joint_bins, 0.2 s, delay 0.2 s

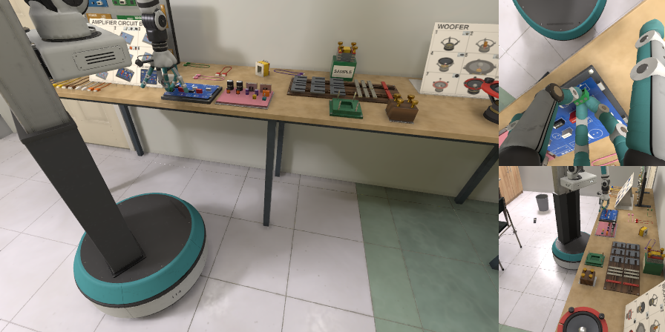R joints -24 32 138 -1 10 -10, 361 131 835, 0 0 -100, 83 56 0, 11, tips 0 -14 147, 104 -34 137, 7 11 147, -8 11 147, -98 -32 141. Torso joints 732. Base. Camera -81 -889 1239, 52 58 -63, 74 -67 -1

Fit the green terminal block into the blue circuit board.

128 128 128 128 128 128 0 128 128 128 128 128 128 128 128 128 128 128 128 128 128 128 128 128 128 128
